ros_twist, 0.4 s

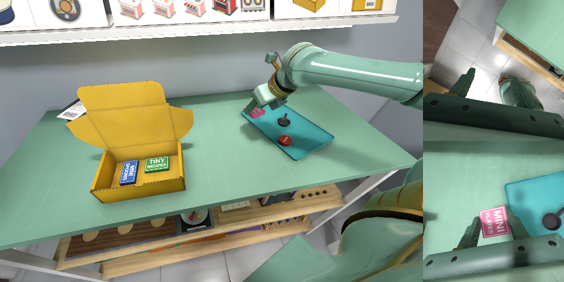R 495 -409 114, 53 0 -85, -1 -100 0, 51. L 408 424 131, 20 1 -98, 0 -100 -1, 70. Base. Head -32 46. Camera 172 -42 437, 59 -36 -72, -52 -85 0

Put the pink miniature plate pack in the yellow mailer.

right_twist: {linear: {x: -0.049, y: 0.237, z: 0.021}, angular: {x: -0.01, y: 0.00, z: -0.19}}
right_gripper: {position: 0.041}
left_twist: {linear: {x: 0.000, y: 0.000, z: 0.000}, angular: {x: 0.00, y: 0.00, z: 0.00}}
left_gripper: {position: 0.070}
cmd_vel: {linear: {x: 0.000, y: 0.000}, angular: {z: 0.000}}
head: {pan: 0.00, tilt: 0.00}
